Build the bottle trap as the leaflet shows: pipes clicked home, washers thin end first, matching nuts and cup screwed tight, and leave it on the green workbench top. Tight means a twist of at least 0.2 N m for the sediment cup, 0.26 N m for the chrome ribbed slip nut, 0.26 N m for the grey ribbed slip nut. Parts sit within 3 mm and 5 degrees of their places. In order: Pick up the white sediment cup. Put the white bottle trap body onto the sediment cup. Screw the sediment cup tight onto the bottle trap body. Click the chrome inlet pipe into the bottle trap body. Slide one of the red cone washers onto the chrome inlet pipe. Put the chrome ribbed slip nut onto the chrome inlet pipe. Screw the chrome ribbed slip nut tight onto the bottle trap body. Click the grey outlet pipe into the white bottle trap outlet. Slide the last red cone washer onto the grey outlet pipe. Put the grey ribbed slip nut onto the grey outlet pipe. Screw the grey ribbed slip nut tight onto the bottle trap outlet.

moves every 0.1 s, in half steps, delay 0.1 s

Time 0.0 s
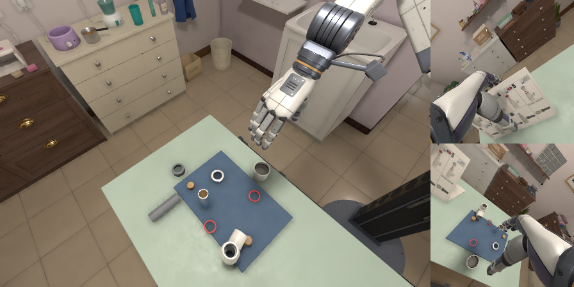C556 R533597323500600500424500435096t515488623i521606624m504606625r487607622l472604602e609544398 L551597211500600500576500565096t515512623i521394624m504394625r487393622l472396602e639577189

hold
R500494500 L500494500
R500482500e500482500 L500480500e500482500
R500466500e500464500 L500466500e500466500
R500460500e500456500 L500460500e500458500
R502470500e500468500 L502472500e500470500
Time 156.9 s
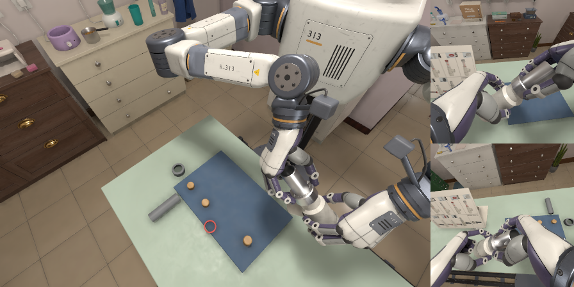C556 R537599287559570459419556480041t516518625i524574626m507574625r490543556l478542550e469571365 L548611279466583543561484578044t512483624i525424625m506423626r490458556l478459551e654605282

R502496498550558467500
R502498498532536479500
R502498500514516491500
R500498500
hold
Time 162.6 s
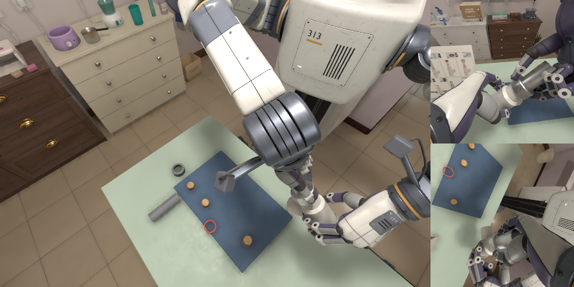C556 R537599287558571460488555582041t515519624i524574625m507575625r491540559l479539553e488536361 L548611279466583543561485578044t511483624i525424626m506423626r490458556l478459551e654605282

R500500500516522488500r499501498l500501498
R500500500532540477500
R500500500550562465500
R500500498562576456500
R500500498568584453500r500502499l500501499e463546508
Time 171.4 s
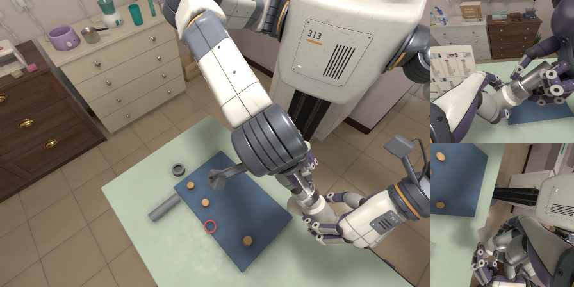C556 R538599287556572459521535591040t515519624i525574625m506574625r490541557l479541552e485543359 L548611279466583543561485578044t511483624i525424626m506423626r490458556l478459551e654605282

R498500500560578455500e463540510
R498500500562580454500
R500500500562578454500
R500500500560578455500
R500500500560580455500
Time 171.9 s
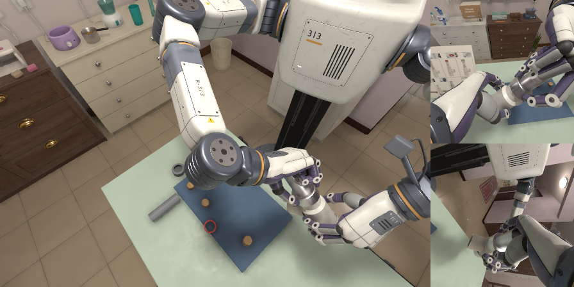C556 R538599286556572460577472557040t515519624i525574625m506574625r490543556l478541551e474553365 L548611279466583543561485578044t511483624i525424626m506423626r490458556l478459551e654605282

R498500500562580454500
R498500502562580454500e450514562
R500500502560578455500
R500500500560578457500
R500500500560580457500
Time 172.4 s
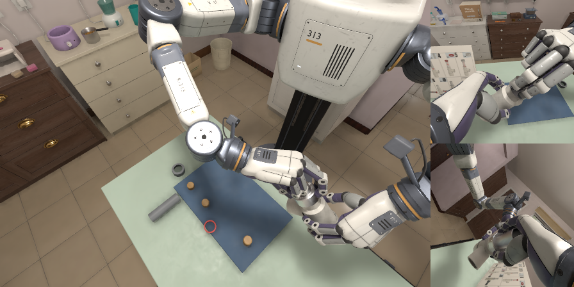C556 R538599286557572460568432474040t515519624i525574625m506574625r490543556l478541551e462557379 L548611279466583544561484578044t511483624i525424626m506423626r490458556l478459551e654605282

R500500500560580457500
R500500502560578457500
R500502502560578457500
R498502500559578459500e490620510 Le500500500
R496502501560578457500
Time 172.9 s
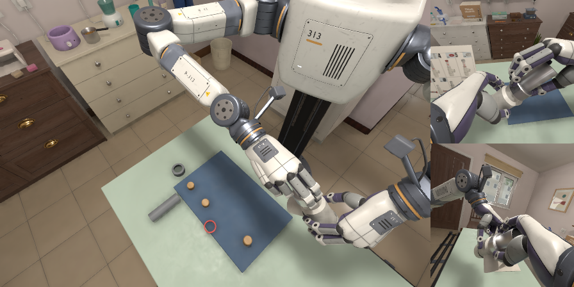C556 R538600287557572460503450414040t515519624i525574625m506574625r490543556l478541551e455576388 L548611279466583544561484578044t511483624i525424626m506423626r490458556l478459551e654605282

R498500498560580457500e520542459
R502500498560580457500
R502500498561580459500
R502500498562580456500e542470426
R502500498555570462500
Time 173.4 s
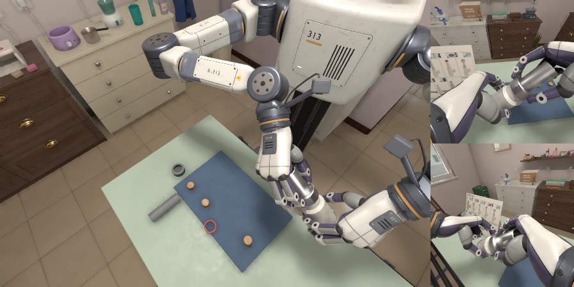C556 R538600287557571459434510425040t515519624i525574625m506574625r490543556l478541551e462579375 L548611279466583543561485578044t511483624i525424626m506423626r490458556l478459551e654605282

R502498498541552473500
R500498498529536482500
R500498500523530485500
R500498500521528485500
R500500498523528485500
